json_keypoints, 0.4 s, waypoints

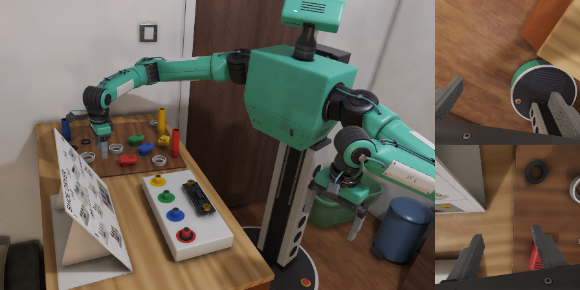R 607 -410 133, -2 0 -100, -22 -98 1, 62. L 453 397 281, 0 0 -100, 0 -100 0, 110. Base. Camera 1152 627 833, -65 -58 -49, -70 70 11
{"right": {"points": [609.2, -410.4, 253.3, 616.2, -370.6, 133.1, 598.0, -450.4, 133.5]}, "left": {"points": [453.8, 396.8, 400.7, 453.3, 332.3, 280.4, 453.4, 462.3, 280.9]}, "base": [0.0, 0.0, 0.000]}

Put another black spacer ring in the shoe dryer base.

{"right": {"points": [647.2, -476.6, 238.4, 654.5, -437.9, 117.9, 634.9, -517.4, 119.0]}, "left": {"points": [454.0, 396.7, 400.6, 453.4, 332.2, 280.4, 453.5, 462.2, 280.9]}, "base": [0.0, 0.1, 0.000]}
